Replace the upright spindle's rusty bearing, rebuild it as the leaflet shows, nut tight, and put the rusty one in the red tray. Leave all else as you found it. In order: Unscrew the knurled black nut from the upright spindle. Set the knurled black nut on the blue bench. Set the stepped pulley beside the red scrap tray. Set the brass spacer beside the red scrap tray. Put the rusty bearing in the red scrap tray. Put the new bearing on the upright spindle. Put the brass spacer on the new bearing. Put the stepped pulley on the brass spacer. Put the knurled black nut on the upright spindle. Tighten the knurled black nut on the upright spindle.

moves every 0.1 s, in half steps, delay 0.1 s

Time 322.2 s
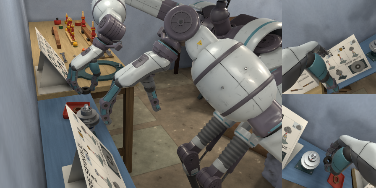C529 R455619473500600500408500462029t521532653i534582654m509582655e470538596 L501594396501600500592500539119t522514652i530370654m506370654e606601351

R509506447497460500500t501521494e493508480
R507520462497460500500t502523494i498490497m500490496
R506528479499460498500t502525493i498488497m500488496
R502532490499460498500t502528491i498487496m499486494
R499530496499460498500i498486496
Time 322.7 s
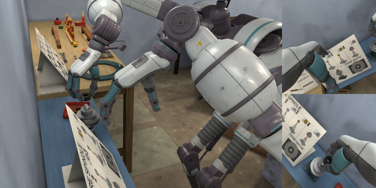C529 R457620461500600501427501431029t521532653i534582654m509582655e468540592 L501594395501600500592500539119t522514652i530370654m506370654e606601351

R500528500499462498500
R498522501499470498500m500487495e499520520
R498518501497478500500e501510513
R500516500499488498500e498512504
R501514502e498508501
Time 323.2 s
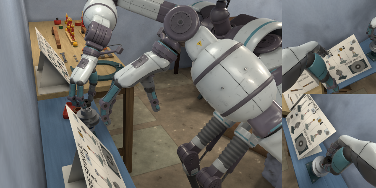C529 R457626460500600500451500413029t521532653i534582654m509582654e467546595 L501594396501600500592500539119t522514652i530370654m506370654e606601351

R500510500t502526492i498487496
hold
hold
R500504500500532500500t501513497i499494499m500494498e494514487
R500504500500564500500t501500500i500500501m500499500
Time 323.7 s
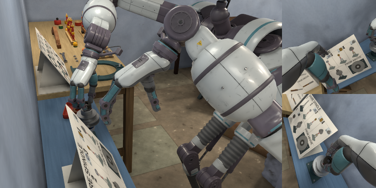C529 R457628460500600500450500413029t521532653i534581654m509582654e467547596 L501594396501600500592500539119t522514652i530370654m506370654e606601351

R500504500501584502500t501500500i500499500m500499500
R500504500501594502500t500501500i500499500m500499500
R502502499501602502500e489478400
R502502499503608503500t500501500i499499500m500499500
R502502499504614505500t501506499i499497499m500497499
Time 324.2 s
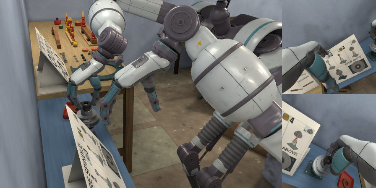C529 R457628460501600498403501476033t521530653i535583655m509583655e465546582 L501594396501600500592499539119t522514652i530370654m506370654e606601351

R502500499504616502500t502510498i499495498m500495498e498494374
R503500500504614502500t502513498i499493499m500494498e515462372
R503500500504614502500t502514497i499492498m500493497e535426368
R502498499504616502500t502515497i498492498m500492498e545422373
R502498499504616502500t501513497i498493498m500493498e532464400
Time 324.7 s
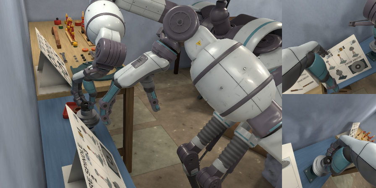C529 R457629460500600498429502571030t521532653i534582655m509582654e467538551 L501594396501600499592499539119t522514652i530370654m506370654e606601351

R502496499503616500500t501511498m500494499
R502498499502616499500t501509498i499494498m500495498e499532456
R502498499502614499500t500507499i499494499
R502496499502614499500t500506499i499495499m500496498e492528491
R502496499502612499500t500504499i499497499m500498499
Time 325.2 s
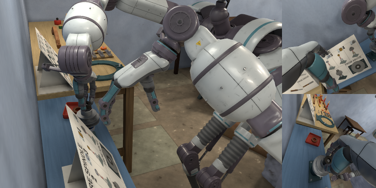C529 R456629460499600499525501597031t522531653i534583655m509583655e470538536 L501594396501600499592499539119t522514652i530370654m506370654e605601351

R502496499500606497500t500501500i500499500m500499500
R502496499500570497500t500500499i500500499m500501500
R502496499499496498500t499500500i500501500
R502498499499430498500t500499500m500501500e509490474
R503500497500396500500i500501500m500501500
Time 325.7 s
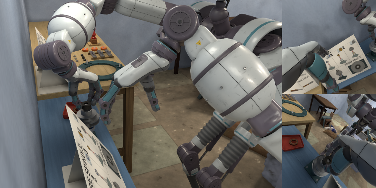C529 R456628460500600499567501574034t522530653i535585655m509584655e468543539 L501594396501600499592499539119t522514652i530370654m506370654e606601351

R502500499501386502500t500496500i500504500m500504500e515468484
R500500503501384502500t500495500i499506500m500507500
R498500504501384502500t500497500i499505500m500505500e509464516
R498502504501384502500i499503500
R498498501501384502500i500500499e506460546
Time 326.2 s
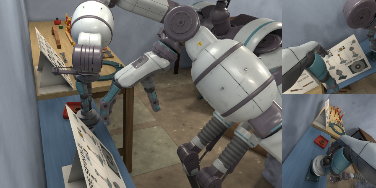C529 R457629460500600499472501596045t521526653i534591655m509591655e470536537 L501594396501600500592499539119t522514652i530370654m506370654e606601351

R498498501500384500500i500499500
R500498503500384500500i500499500e499470584
R498500504498384501500
R500500503498384501500e496490613
R500502503499384498500
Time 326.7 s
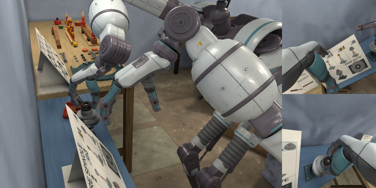C529 R457628460501600501403500525045t521526653i534591655m509591655e470528555 L501594395501600500592500539119t522514652i530370654m506370654e606601351

R498500501499386498500t500503500i500497500m500496500e497516627
R498500501497392500500t500505500i500495500m500494500
R500500503496398498500i500495500e505522605
R500500503496410498500t500504500i500495500m500495500
R497500503496422498500t500507498i500497499m500497498e511500555
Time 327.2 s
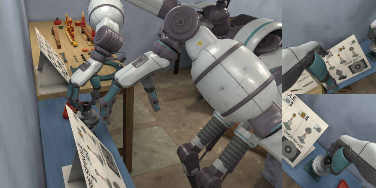C529 R457628460500600502424501435036t522529653i534586655m509585655e470531583 L501594396500600500592500539119t522514652i530370654m506370654e606601351

R498502501499436498500t501520495i499491498m499491496
R499498498497462500500t503532490i498486496m499485494
R499498498497496500500t502531490e496516511
R500498500499534498500t502532490i498486496m500485495e487536503
R499498498500562500500t502529491i499487497m500486496e476558491
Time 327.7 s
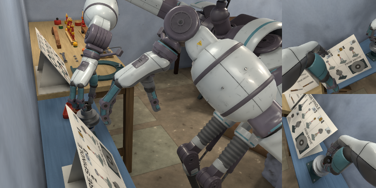C529 R457628460500600500448500415029t522533653i533582654m508582654e471533591 L501594396501600500592500539119t522514652i530370654m506370654e606601351

R497498500500582503500t503525493i499489497m500488496e475550463
R497498500500594503500t502521495i499492498m500490497
R499498498500602503500t501514497i498495499m500493498e491484402
R499498498503610503500t501509498i499497499m500496499
R499498498504614505500t501507498i499499499m500497499e501474368
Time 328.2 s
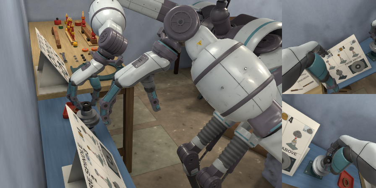C529 R457628460502600499403501478030t521532653i534582654m509583654e466540580 L501594396501600499592500539119t522514652i530370654m506370654e606601351

R500498500504614505500t501505499m500498499e509476367
R502498499503614503500i499499500m500497499e511488376
R502498499504616502500t501510498i499497500m500495499e519482382
R502498499506616500500t502516496i499493498m499492497e525476393
R502496499504614502500t502517496i499492498m499491497e520492411
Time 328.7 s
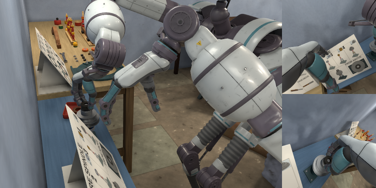C529 R457629460501600498431502573031t522531653i533583654m509583655e468535550 L501594396501600499592499539119t522514652i530370654m506370654e606601351

R502496499503614500500
R500496500503614500500t501516496e498532459
R500496500502614499500t500515496
R502496499502614499500t500514497m500492498
R502496499502610499500t500513497m500493498e488528513
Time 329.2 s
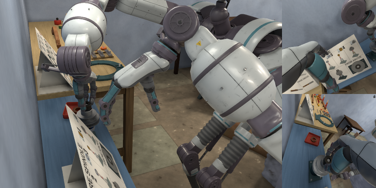C529 R456629460499600499528501596030t522533653i534583654m508583654e469539536 L501594395501600500592499539119t522514652i530370654m506370654e606601351

R502496499502604499500t500512497i499493498
R503496500500580500500t500511498i499494499m500494498
R503496500499542498500t500510498
Ri499495499m500495498
Rt500509498i499496499m500496499
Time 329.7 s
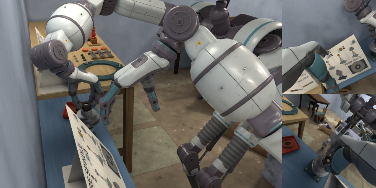C529 R456629460500600500582500557031t522531653i534583655m509582655e467544541 L501594396501600500592500539119t522514652i530370654m506370654e606601351

Rt500508498i499497499m500497499
R502496499t500504499i500498499m500498499
R502494499t500501500i500499500m500499500
R502494499500482500500t500499500i500500501m500501500e506488489
R502496499500446500500i500501500
R502498499500412500500t499499500m500501500
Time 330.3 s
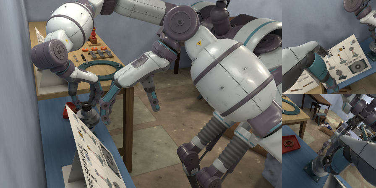C529 R456628460500600500577500564034t523530653i534584655m509583655e467544541 L501594396501600500592500539119t522514652i530370654m506370654e606601351

R500502500501394502500i500501500m500501500e515478471
R498500501501386502500t500496500i500504500m500505500
R500500503501384502500t500496500i499505500m500507500e511466501
R500500503501384502500m500506499
R500500503500384503500i500502500e506460534
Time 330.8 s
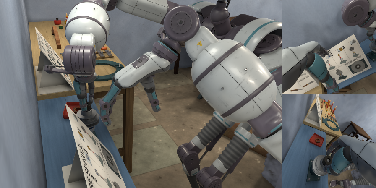C529 R457628460501600500491501600043t522526653i534590655m509589655e470538536 L501594395501600500592499539119t522514652i530370654m506370654e606601351

R498500501500384503500m500501500
R500500503500384500500
R500502503500386500500e497474585
R498502504498386501500m500499500
R498500501497384500500e497490615
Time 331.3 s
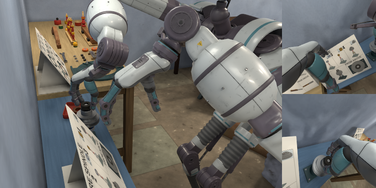C529 R457629460501600501410500543045t522525653i534591655m509591655e470530550 L501594395501600500592500539119t522514652i530370654m506370654e606601351

R500502503499384498500t499500500
R500500503497386500500t499504500i500495500m500497500e497518627
R500500503496392498500t500505500i500494500m500495500
R500500503496400498500t500505500i500494500m500495500e505524605
R498502501496412498500t500505500i500496500m500495500
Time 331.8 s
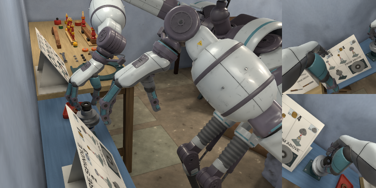C529 R457628460500600501415501447037t521529653i534586655m509587655e469532579 L501594396500600500592500539119t522514652i530370654m506370654e606601351

R498502501497422497500t500505499i499496499m500498499e511500552
R498500501499440498500t501516496i499492498m500493497
R497500500497466500500t502527492i498487496m500489496
R497500500497500500500t501525492e496514511
R497500500499538498500t501524493e486538502
